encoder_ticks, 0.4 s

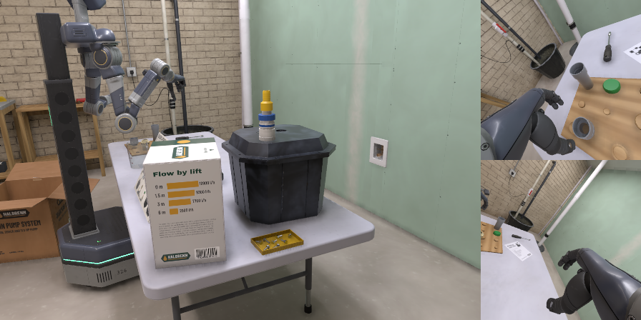R joints 43 14 -26 127 55 -91 -32, 420 -140 935, 30 29 -91, 66 63 42, 67, tips 15 6 125, 24 88 125, 7 87 125, -10 40 66, -21 39 59. L joints 89 28 -39 70 23 -56 -11, 352 636 678, 0 -1 -100, -73 -69 1, 71, tips 15 -4 124, 24 -90 125, 6 -90 126, -10 -41 66, -22 -39 60. Torso joints 510. Base. Camera -252 -1914 1107, 48 83 -28, 86 -51 -4
2541,2206,1747,3497,2675,1011,1688,67,15,6,125,24,88,125,7,87,125,-10,40,66,-21,39,59,3056,2363,1602,2843,2315,1414,1928,71,15,-4,124,24,-90,125,6,-90,126,-10,-41,66,-22,-39,60,510,0,0,2048

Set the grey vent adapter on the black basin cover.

2541,2206,1747,3497,2675,1011,1688,67,16,5,124,24,87,126,6,87,124,-10,40,66,-21,39,59,3037,2358,1582,2706,2341,1557,1899,71,15,-4,124,24,-90,126,6,-90,126,-10,-41,66,-21,-39,60,510,0,0,2048
